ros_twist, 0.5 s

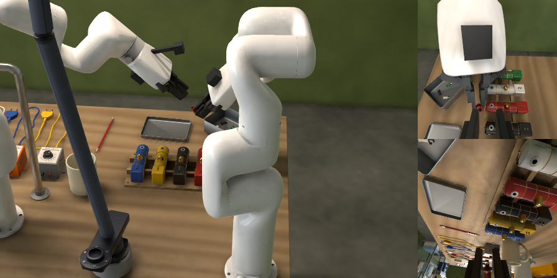R 457 -108 171, -15 59 -80, -91 -39 -12, 11. L 423 -45 246, 15 -71 -69, -98 -21 0, 19. Camera -1059 -501 1265, 77 19 -61, 25 -97 1

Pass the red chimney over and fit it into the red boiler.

right_twist: {linear: {x: -0.038, y: 0.015, z: 0.023}, angular: {x: 0.26, y: 0.29, z: -0.29}}
right_gripper: {position: 0.000}
left_twist: {linear: {x: 0.005, y: -0.025, z: -0.032}, angular: {x: -0.01, y: 0.01, z: 0.00}}
left_gripper: {position: 0.019}
